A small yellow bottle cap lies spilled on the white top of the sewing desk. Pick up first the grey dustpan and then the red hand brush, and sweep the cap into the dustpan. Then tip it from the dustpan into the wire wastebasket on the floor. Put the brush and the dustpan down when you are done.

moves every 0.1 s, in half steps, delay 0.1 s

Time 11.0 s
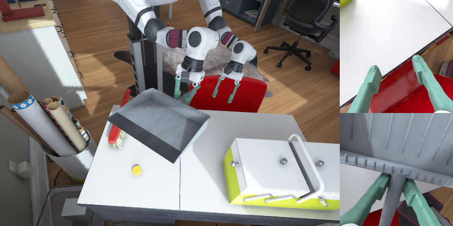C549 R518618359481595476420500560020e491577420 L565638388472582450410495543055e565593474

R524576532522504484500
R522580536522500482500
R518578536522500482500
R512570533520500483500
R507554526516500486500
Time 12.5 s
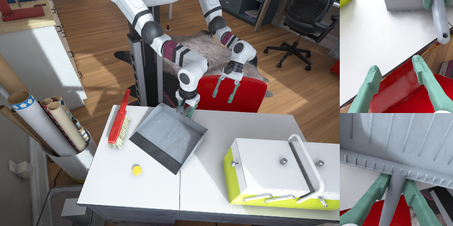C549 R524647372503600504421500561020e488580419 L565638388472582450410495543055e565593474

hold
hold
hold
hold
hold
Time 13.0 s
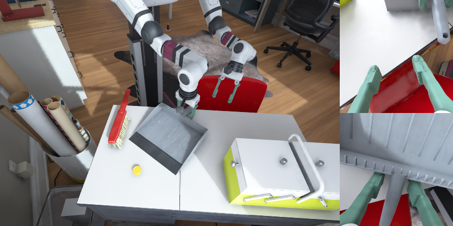C549 R524647372503600505421500562042e488579418 L565638388472582450410495543055e565593474

R500496500500500500514
R500488500
R498476499498502499500
R497464496499510497500
R490460493497522496500
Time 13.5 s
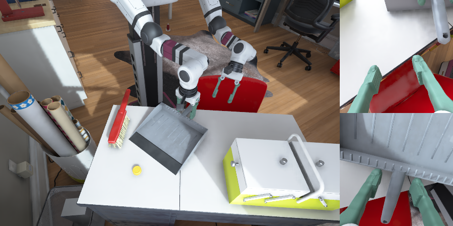C549 R524642372505600504423501564056e487581419 L565638388471582450410495543055e565593474

R479462489494536495500
R468472488493550492500
R454486488493564492500
R444496492494572490500
R437500495493574487500
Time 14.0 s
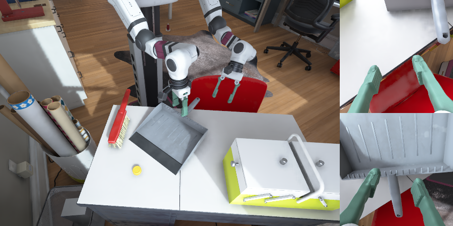C549 R514635369512599492466511593056e478592425 L565638388471582450410495543055e565593474

R434502498493574487500
R432500501493574487500
R431496503491574487500
R428494504491574487500
R428494506490574484500 L496498500
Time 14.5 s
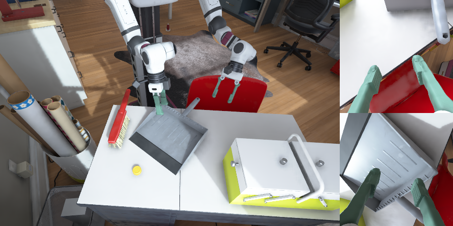C549 R495634369513596474538519591056e466603436 L565638388471582450410495543055e565593474

R428494506490572484500 L487496498500504500500
R426494509491570482500 L471490495498506499500
R423492510489570481500 L454486490496510500500
R422490512489572481500 L435484487493514501500
R424490513489570481500 L420484489493516501500
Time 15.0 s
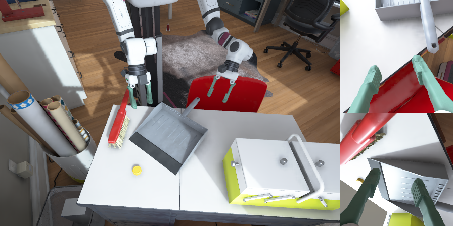C549 R474632372506590457589514543056e456609448 L555635386467580449414497550055e560595473

R427494515488566483500 L415488491494518499500
R436496517488558483500 L422494494494516499500
R448498514491546487500 L437498497496512500500
R465500511494532490500 L458500499497508501500
R480500508496518494500 L476502499497504501500
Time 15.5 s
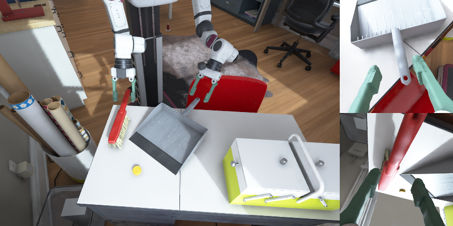C549 R457631376496585448600501494056e448610458 L536634385461578450421500561055e549598472

hold
R500500500500502500500
L500498500
hold
R500502500 L500502500500500500486
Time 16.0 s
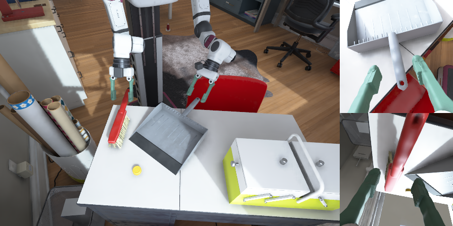C549 R457631377495585448600500490056e448610458 L535634385461577450421500561055e548598472

R498508499 L500508500
R498516499499498502486 L500514500
R498526499 L499524502
R499534497498500499500 L499530502499500502500
R498536499496500498500 L499532502
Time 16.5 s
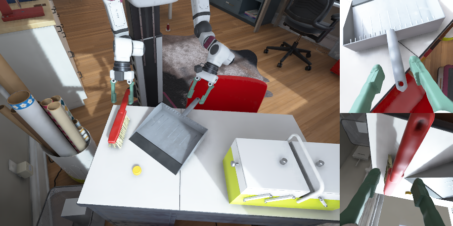C549 R456637376495585447600500491051e446610461 L534639385460577450421500562041e548598472

R497532501497498501500 L501528503
R499524502 L499520502
R500514500498498499460 L500512500498500499479
R500504500498500499460 L500506500
R500500500500500500462
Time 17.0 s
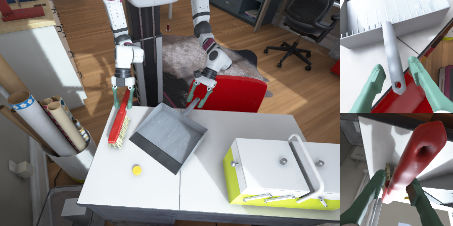C549 R456642376496584446600500492030e445610463 L534644385461576449421500562041e547599473

hold
hold
hold
hold
hold
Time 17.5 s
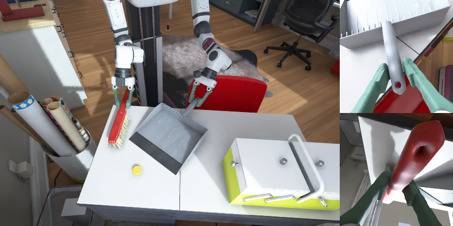C549 R456642376496584446600500492021e445610463 L534644385461577449421500562022e547599473

R498496499
R497490496498500499500
R497478487496496500500
R494466472491490500500
R491458455487484500500
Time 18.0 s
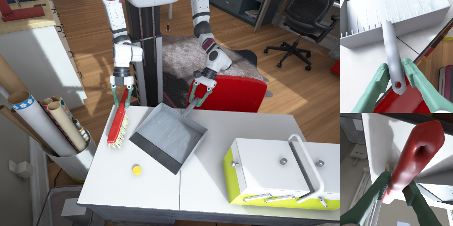C549 R455638373498583444600500496020e442611460 L535644385461576449421500562022e547599473

R493458438484474501500
R500464424486466502500
R506476418491462500500
R509486415496462500500
R507490416497462501500
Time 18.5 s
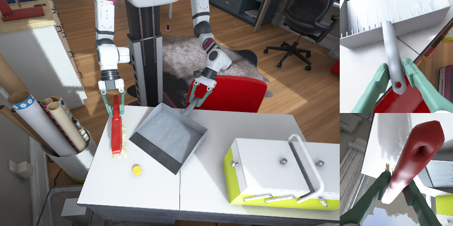C549 R456631352517578440596501528020e425606440 L534644385461577449421500561022e547599473

R499492417501464503500
R491494419504466502500
R488494422504468502500
R483494427502470501500
R480498434502474501500
